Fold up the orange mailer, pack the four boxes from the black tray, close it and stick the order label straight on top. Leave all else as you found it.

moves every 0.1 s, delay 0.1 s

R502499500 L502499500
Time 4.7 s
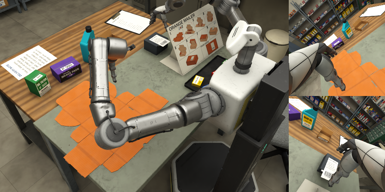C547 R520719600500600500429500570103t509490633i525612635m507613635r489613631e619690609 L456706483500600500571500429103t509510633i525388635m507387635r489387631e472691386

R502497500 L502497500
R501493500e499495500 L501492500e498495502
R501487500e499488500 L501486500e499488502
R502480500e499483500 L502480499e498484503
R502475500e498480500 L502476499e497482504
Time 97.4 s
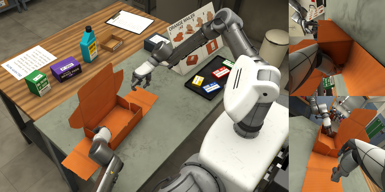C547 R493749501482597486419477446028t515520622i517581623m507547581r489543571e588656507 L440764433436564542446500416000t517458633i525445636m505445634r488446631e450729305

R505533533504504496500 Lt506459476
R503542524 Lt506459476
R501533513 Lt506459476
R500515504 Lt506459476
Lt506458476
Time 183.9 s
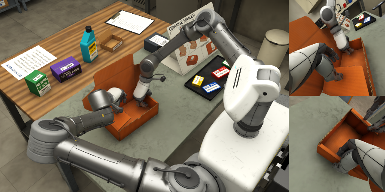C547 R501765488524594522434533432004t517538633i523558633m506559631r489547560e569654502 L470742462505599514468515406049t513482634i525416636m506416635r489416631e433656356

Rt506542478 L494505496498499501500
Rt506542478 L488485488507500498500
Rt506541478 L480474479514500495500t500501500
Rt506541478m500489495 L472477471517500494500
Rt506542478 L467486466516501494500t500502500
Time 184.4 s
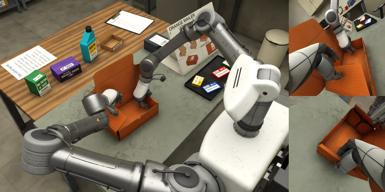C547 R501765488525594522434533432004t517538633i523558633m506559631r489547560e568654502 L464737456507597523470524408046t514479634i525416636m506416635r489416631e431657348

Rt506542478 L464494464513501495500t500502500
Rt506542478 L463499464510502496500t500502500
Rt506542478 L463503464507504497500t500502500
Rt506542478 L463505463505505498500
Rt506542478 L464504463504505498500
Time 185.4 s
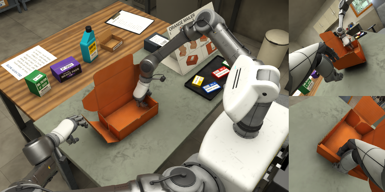C547 R501765488525594522434533432004t517538633i523558633m506559631r489547560e569654502 L430735419523587544459550424049t513482634i525416636m506416635r489416631e428659309

Rt506542478
Rt506542478
Rt506541478 L501504499500501500500
Rt506541478 L505514497500502500500
Rt506541478 L508521496500503500500
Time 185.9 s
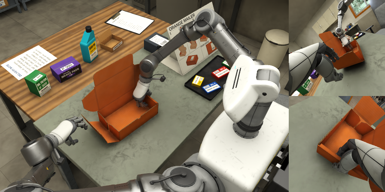C547 R501765488524594522434533432004t517538633i523558633m506559631r489547560e569654502 L430737418524587543458550424049t513482634i525416636m506416635r489416631e428658310

Rt506542478 L509522496500503500500
Rt506542478 L509522497500503500500
Rt506542478 L510522499500503500500
Rt506541478 L511520504500502500500
Rt506541478 L513518509
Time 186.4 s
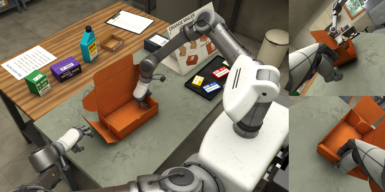C547 R501765488524594522434533432004t517538633i523558633m506559631r489547560e569654502 L436749417527587542454550427049t513482634i525416636m506416635r489416631e428666312

Rt506542478 L516510513
Rt506542478 L517496515499500501500
Rt506542478 L519487517498500501500e498489513
Rt506541478 L520485520497500502500e499485517
Rt506541478 L521487522496501503500e499488519
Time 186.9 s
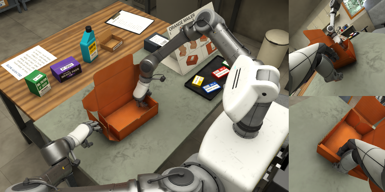C547 R501765488524594522434533432004t517538633i523558633m506559631r489547560e569654502 L445749425526588540453548426049t513482634i525416636m506417635r489416631e427668317

Rt506541478 L521487522496501503500
Rt506542478 L522490523495500503500
Rt506542478 L525494525493501504500
Rt506541478 L524499523491502506500
Rt506541478 L517502516490503508500
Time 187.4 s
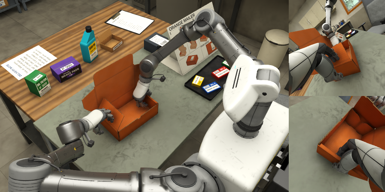C547 R501765488525594522434533432004t517538633i523558633m506559631r489547560e568654502 L457745437520593530448536422048t513482634i525418636m506417635r489416631e427661329

Rt506541478 L510504509490503507500i500497499
Rt506541478 L505506506491503506500
Rt506541478 L502507504492504506500i500496500
Rt506541478 L502507504492504506500i500496501
Rt506541478 L502509504492503506500
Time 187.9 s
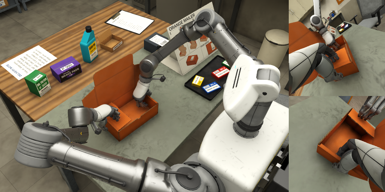C547 R501765488524594522434533432004t517538633i523558633m506559631r489547560e568654502 L460747441510599512440516421049t513482634i525415635m506417635r489416631e432648348

Rt506541478 L502512503493503506500i500501500
Rt506541478 L499512504494504506500i500502500m500497501
Rt506541478 L496511507495505504500m500497502
Rt506541478 L493510510497506502500
Rt506541478 L491510511498507502500
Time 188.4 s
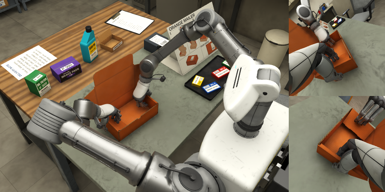C547 R501765488524594522434533432004t517538633i523559633m506559631r489547560e568654502 L460753443502600502433502425050t513482634i525416635m507414635r489416631e438642362

Rt506541478 L493509508498506502500
Rt506541478 Lm500503500
Rt506541478 L498502500m500503500
Rt506541478 Lm500504499
Rt506541478
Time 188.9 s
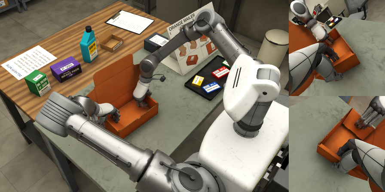C547 R501765488524594522434533432004t517538633i523559633m506559631r489547560e568654502 L458755446500600500429500430051t513482634i525416635m507414636r489416631e441644369

Rt506541478
Rt506541478 Li500501500m499505499
Rt506541478 L499501500t500498500i500500501m499502499r500503500
Rt506541478 L499503501498501502500t501496500i500499500m500501499r500505500
Rt506541478 L499505502496502504500
Rt506541478 L500506503496502505500t501496500r500501500e510499515
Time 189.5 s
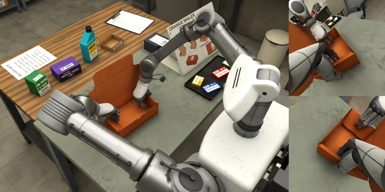C547 R501765488524594522434533432004t517538633i523559633m506559631r489547560e568654502 L457756447498600498428497431048t514480634i525415636m507415635r489419631e442644371

Rt506541478 L501507502496501504500m500499500r500499500e507504512
Rt506541478 L501508501496500503500t500497500e506504510
Rt506541478 L500509500496500504500t500497500e506505511
Rt506541478 L500510500497500504500
Rt506541478 L500508500498500503500t499500500i500502500
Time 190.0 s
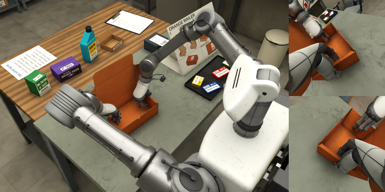C547 R501765488524594522434533432004t517538633i523559633m506559631r489547560e568654502 L458760447490599491427486433044t514475634i525414635m507414635r489418631e446644377

Rt506541478 L499504500t500496499i500504500m500502500
Rt506541478 Lt500495499i500504500
Rt506541478 Lt500496499i499504499m500502500
Rt506541478 Lt500497500i499504500m500502500
Rt506541478 Lt499498500
Rt506541478 Lt499499500i500504500
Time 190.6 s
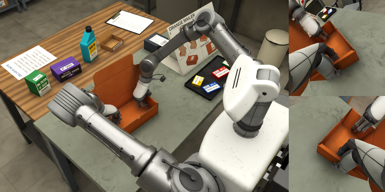C547 R501765488524594522434533432004t517538633i523559633m506559631r489547560e568654502 L458761448488599490428484433037t515470633i525417635m507416635r489418631e447645379

Rt506541478 Lt499498500m500502500
Rt506541478 Lt499498500i500504499
Rt506541478 L499501499t499498500m500502500
Rt506541478 L499502498t500498500i500504500m500502500e497507499
Rt506541478 Lt500498500m500502500e496508498
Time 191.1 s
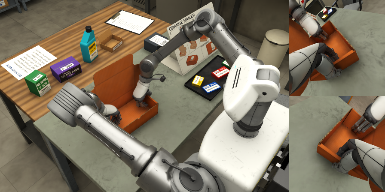C547 R501765488524594522434533432004t517538633i523559633m506559631r489547560e568654502 L458761448488599490428484433034t516468633i525419635m507418635r489418631e447645379

Rt506541478 L499502498i500504500m500502500
Rt506541478 L499502498t500498500i500504500m500502500e497508499
Rt506541478 Lt500498500i500504500m500502500e497507498
Rt506541478 L499500499t500497499i500504499m500502500
Rt506541478 L499499499t500497499i499504499m500502500e498504499
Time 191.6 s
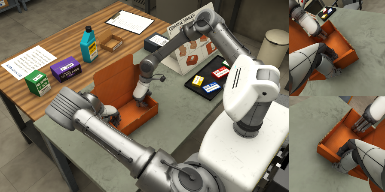C547 R501765488524594522434533432004t517538633i523559633m506559631r489547560e568654502 L457762447488599490428484433029t516467633i525421636m507420635r489418631e445647377

Rt506541478 L499498499t500496499i499505499m500503500r500501500e497505498
Rt506541478 L499498499t500495499e498503498
Rt506541478 L499498499t500494498i500506499e498505499
Rt505541478 L499498499t500493498i500506499m500503499r500501500e498505499
Rt505541478 Lt500492498i500507499
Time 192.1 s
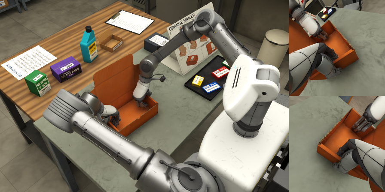C547 R501765488524594522434533432004t517538633i523559633m506559631r489547560e568654502 L457761447488599490428484433026t516465633i524423635m507422635r489419631e444648375

Rt505541478 L500499500t500491498m500504499r500502500
Rt505541478 L500502500t500490497i499508498
Rt505541478 L500504500t500488496i499509498m500504499r500502500
Rt505541478 L500506499t500486496i499509498r500502500
Rt505541478 L500509499500500499500t500485495i499509498m500504499r500502500
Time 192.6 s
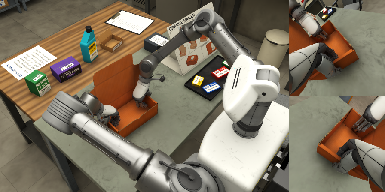C547 R501765488524594522434533432004t517538633i523559633m506560631r489547560e568654502 L457762447488599490428484433024t516464633i525425635m507424635r489421631e443649375

Rt505541478 L500511499t500484495i499510498r500502500
Rt505541478 L499513499t501482494r500502500
Rt505541478 L499515498t501481493i499510498m499505499r500502500
Rt505541478 L499515498t502480493i499511498r500502500
Rt505541478 L499513498499500500500t502478492r500503500
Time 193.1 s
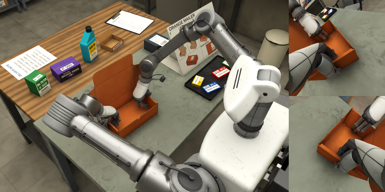C547 R501765488524594522434533432004t517538633i523559633m506560631r489547560e568655502 L457763447490599491428486432024t516466633i524426634m507425634r489425631e443651374

Rt505541478 Lt502477492i499511498
Rt505541478 Lt502476491i499512497m500505499r500503499
Rt505541478 Lt502475491m500506499r500503499
Rt505541478 Lt503473490i499513497
Rt505541478 Lt503472489i499513497
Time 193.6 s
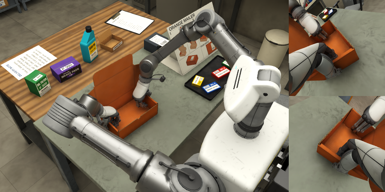C547 R501765488524594522434533432004t517538633i523559633m506560631r489547560e568655502 L457764447491599491428487432024t516466633i524427634m506425634r489427631e442652374

Rt505541478 Lt503471489i499514497m500506499r500503500
Rt505541478 L498509497t503470488
Rt505541478 L498502498498501502500t503470488i499515497m500507499r500503499
Rt505541478 L498498498t503469487i498515496r500504499e502498503
Rt505541478 L499497498t503469487i498517496m500508498e498501497
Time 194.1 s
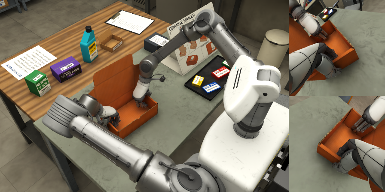C547 R501765488524594522434533432004t517538633i523559633m506559631r489547560e568655502 L457763447490599490427486433022t516465633i525427634m506426634r489427631e443651375

Rt505541478 L499496498500500500500t504467485i498519494m500509497e498502498
Rt505541478 L500496499t503468485i498520494m500510497r500504499
Rt505541478 L501496500501500500500t503468485i498519494r500504499
Rt505541478 L501495501501500499500t503468485i498518494m499508498
Rt506541478 L502495501t503468484i499515495r500503500
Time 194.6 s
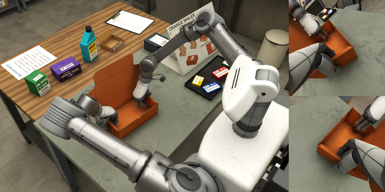C547 R501765488524595522434532432004t517538633i523559633m506560631r489547560e569654502 L456762446490599491427486433006t517458632i524436633m507434632r489432630e441651372

Rt506541478 Lt503467482i499516494m500506498
Rt506541478 L503497502t503466482i499517493m500507498r500502500
Rt506541478 Lt503465481i498518493r500503500
Rt505541478 Lt503463479i497519492m500507497
Rt506541478 Lt503463479m500508497r500503499
Rt505541478 Lt503463479r500504499
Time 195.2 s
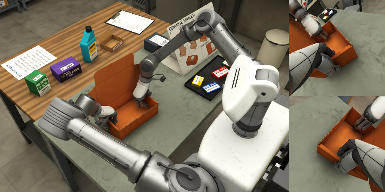C547 R501765488524595521434532432005t517538633i523559633m506560631r489547560e569655502 L456761446491599491427487433003t518456632i524437634m507436633r489436630e441651371

Rt505541478 Lt503463479
Rt505541478 Lt503463479r500503499
Rt505541478 Lt503463479r500503499
Rt505541478 Lt503463479
R502508499503500497500t503524491i500492497m500493497 L502499502t503463479
R502506499t500502500i500499500m500499500 L502500502t503463479m499507496
R503503499503501497500t500499500i499500500m500501500 L502502502501499500500t502463479
R503501499504502498500i499501500 L503505501t502463479
R502498499t500501499i500501500m500502500 L503507500t502463479
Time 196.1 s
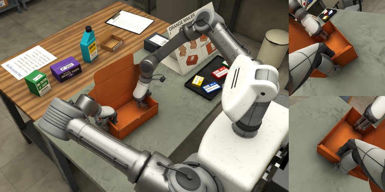C547 R501765488525594522434534433008t516535633i523560633m506560631r489547560e568654502 L456762446491599491427488433003t518456633i523437634m506436633r489436630e441652371

R501495499503502499500t500500499i500501500 L502508499t502463479m500508497
R501485499501502501500t500497500i500504500m500504501 L502509499t502463479i499518492
R501466499497501504500t498491501i501511501m500510503r500498505 L501509499t505462478i499519492m500507498
R502455500493502508500t498491501i502512502m500511503r500497507 Lt505462478
R504458498491503511500t499495501i502507501r500497507 Lt505462478i496518492
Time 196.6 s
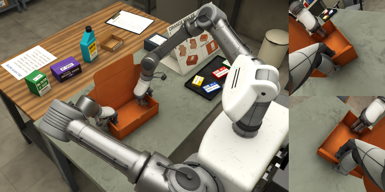C547 R502757488524594523431533436018t516532633i523566634m506566633r489546562e571647501 L456763447491599492427488432003t518456633i526437633m507436633r489436630e441653371

R506466495490505513500m500504501r500499505 L502509498t505462478m499507497
R506473491491508513500i501501500r500500504 Lt505462478
R507478488493510513500 Lt505462478
R507482484495512513500 Lt505462478
R507485482496512513500 Lt505462478
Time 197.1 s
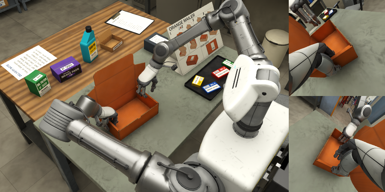C547 R504739483502600506419506442031t515526634i525574635m506574635r489544571e595645505 L456763447491599492427488432003t518456633i523437633m506436633r489436630e440653371

R507485482496512513500 Lt505462478
R506488485497510511500 Lt505462478
R503494492498505505500 Lt505462478
R500499498499501501500 Lt505462478
Lt505462478
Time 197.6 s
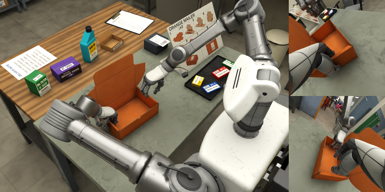C547 R507733475484599502410486458031t515527634i526574635m506574635r489544571e608643505 L456763447491599492427488432003t518456633i523437633m506436633r489436630e440653371

Lt505462478
Lt505462478
Lt505462478
R499500499 Lt505462478
Lt505462478
Lt505462478
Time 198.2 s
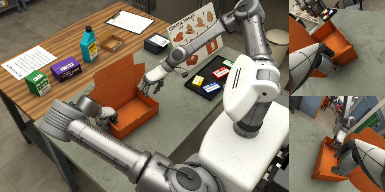C547 R506733476484599502410486458031t515527634i526574635m506574635r489544571e608644505 L456763447491599492427488432003t518456633i523437633m506436633r489436630e441653372

Lt505462478
Lt505462478
R499500499t500502500 Lt505462478
R492501491501503503500t501505500i500497500m500496500 Lt505462478
R484503481502505505500t501505500 Lt505462478
R480503475503506506500t501504500i500496500m500496500 Lt505462478
R479503475504507507500t501504500i500497500m500496500 Lt505462478
R480503476504507507500i500497500m500496500 Lt505462478
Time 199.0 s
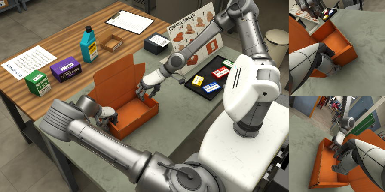C547 R500734469478597505409481463023t515532634i526571635m506570635r489544571e598638504 L456763447491599492427488432003t518456633i523437633m506436633r489436630e441653371

R481503476503506506500t501503500i500496500m500496500e460497494 Lt505462478
R482504476503506507500t501504500m500496500e467510498 Lt505462478
R482505477504507507500i500496500m500496500e470519500 Lt505462478
R481504477504507507500t501504500i500496500m500496500e471525500 Lt505462478
R481504476503506507500t501503500i500496500m500496500e473531500 Lt505462478
